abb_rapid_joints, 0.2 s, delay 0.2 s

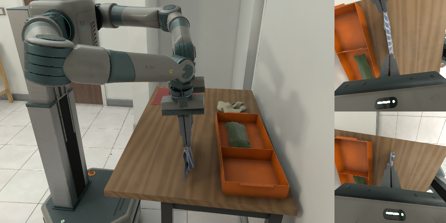R joints 94 61 -105 105 86 -71 -46, 599 -388 144, 11 5 -99, -99 1 -11, 2. L joints 93 -15 -105 67 -87 72 -8, 598 -236 144, 11 -5 -99, -99 0 -11, 2. Torso joints 771. Base. Camera 639 -1117 625, -13 88 -45, 99 14 -1
T_ROB_R: MoveAbsJ [94.1,61.4,-105.4,104.7,86.4,-71.2,-46.1], vmax, fine, tool0;
T_ROB_R: g_MoveTo 2.2;
T_ROB_L: MoveAbsJ [92.8,-14.9,-105.2,66.6,-87.2,72.3,-8.2], vmax, fine, tool0;
T_ROB_L: g_MoveTo 2.2;
Set_torso [771.3];
Set_base [0.0,0.0,0.0];

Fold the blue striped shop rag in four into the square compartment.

T_ROB_R: MoveAbsJ [92.0,65.2,-106.7,112.0,79.6,-67.5,-41.0], vmax, fine, tool0;
T_ROB_R: g_MoveTo 1.0;
T_ROB_L: MoveAbsJ [92.7,-14.5,-108.1,74.6,-92.3,69.4,0.8], vmax, fine, tool0;
T_ROB_L: g_MoveTo 0.4;
Set_base [0.0,0.2,0.0];
